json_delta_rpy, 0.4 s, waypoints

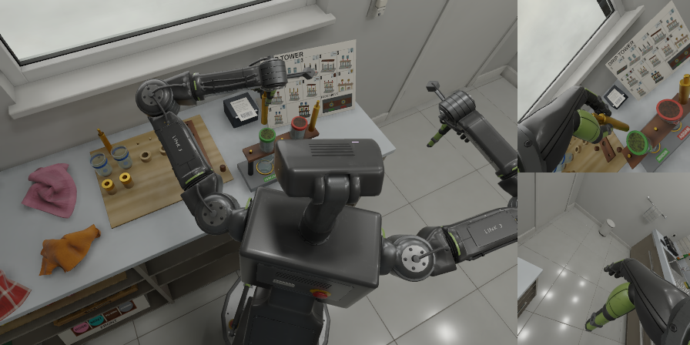R 489 -373 1134, -1 1 -100, 58 -82 -1, 96, tips 15 -12 123, 21 106 124, 4 106 125, -13 107 122, -28 104 102. L 474 198 1172, 1 1 -100, -91 -41 -1, 13, tips 15 -30 124, 24 -56 125, 6 -60 126, -10 -43 56, -22 -42 51. Base. Camera -262 68 1941, 51 10 -85, 23 -97 3

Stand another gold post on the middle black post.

{"left": {"position": {"x": 5.3, "y": -65.9, "z": -17.8}, "rotation": {"roll": -0.3, "pitch": 0.1, "yaw": -4.6}, "grip": 0.00, "thumb": {"thumb_x": 0.5, "thumb_y": -15.1, "thumb_z": -4.1}, "index": {"index_x": -1.5, "index_y": 6.1, "index_z": -2.2}, "middle": {"middle_x": 0.0, "middle_y": 7.6, "middle_z": -3.5}, "ring": {"ring_x": -0.2, "ring_y": -0.2, "ring_z": -0.2}, "little": {"little_x": 0.4, "little_y": 0.0, "little_z": -0.1}}, "base": {"forward": 0.1, "left": 0.2, "turn_left": 0.0}}
